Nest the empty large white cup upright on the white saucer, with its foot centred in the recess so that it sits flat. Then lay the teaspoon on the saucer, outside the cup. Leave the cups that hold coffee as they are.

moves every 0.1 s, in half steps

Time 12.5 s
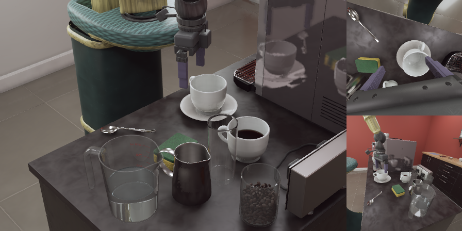C533 R505672553500600500535500594105e487549595

R415518458500468500473
R419530460501470501500
R420538461501472501476
R424544463500474500500
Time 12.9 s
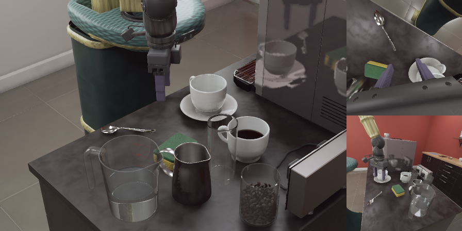C533 R488680545500600501513499599059e477553585

R430552466499476501482
R442560471499476501500
R460558479500482500500
R478548490500492500500
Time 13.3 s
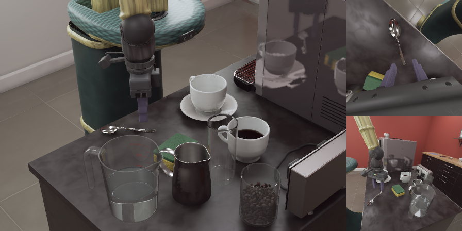C533 R477692539500600501498499600042e469561573

R490532495
R499516499
hold
hold
hold
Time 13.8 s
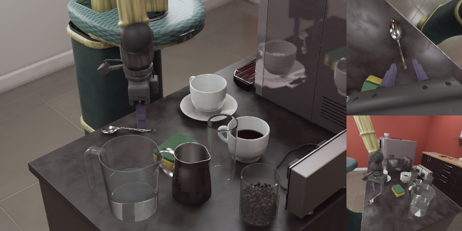C533 R476695539500600500497500600042e469564569

hold
R499510499500502500494
R500522497500504500490
R500524497
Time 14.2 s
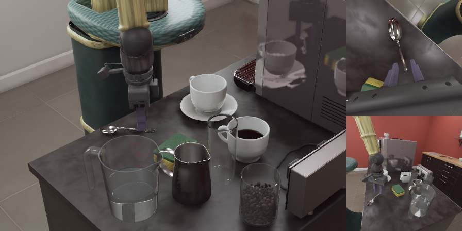C533 R476698538500600500499500600032e469566568

R500520497500500500496
R500518500
R500516500
R499510501
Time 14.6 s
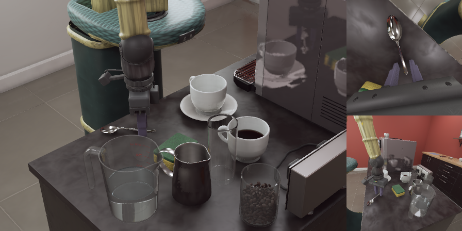C533 R476702538500600500499500600028e470569565

hold
R500500500499500501472
hold
R501500499500500500500
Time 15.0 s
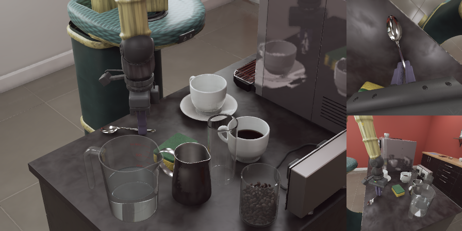C533 R476702538500600500499500600007e470569564

R500500500
hold
hold
R501480501499514499500
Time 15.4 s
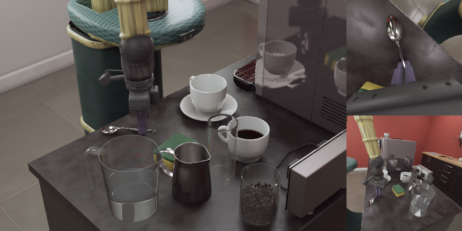C533 R476702538500600500499500600007e470569564

R504458502499528499500
R512444508499540499500
R523446514499548499500
R536460522501552499500
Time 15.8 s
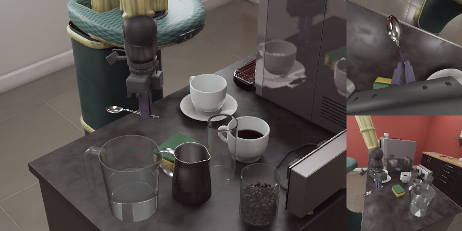C533 R480691540501600499532501595007e473561573

R547476525501552499500
R560490522499552499500
R567498515499552499500
R571500496500552497500
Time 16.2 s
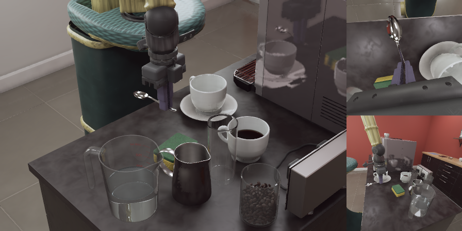C533 R491689544501600498563501578007e484558577

R572500479500552497500
R570506470499552499500
R565512471499548499500
R551518485499530499500
